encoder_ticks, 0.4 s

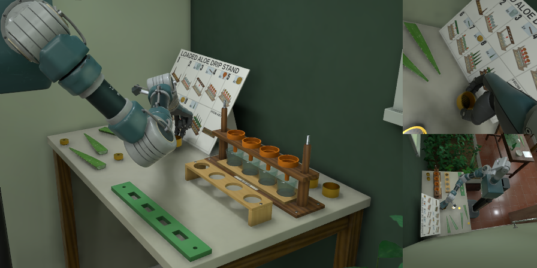R joints 39 10 -63 93 21 -69 30, 503 145 42, -1 -1 -100, 81 59 -1, 39, tips 15 18 124, 23 71 126, 6 72 125, -10 41 59, -21 40 54. Torso joints 769. Base. Camera -91 -1174 595, 43 83 -35, 89 -46 1
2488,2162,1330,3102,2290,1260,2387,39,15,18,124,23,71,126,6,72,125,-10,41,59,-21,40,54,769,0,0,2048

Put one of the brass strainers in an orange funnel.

2553,2174,1380,3195,2360,1134,2384,24,15,31,122,23,65,124,6,65,124,-10,41,57,-21,41,52,769,0,0,2048
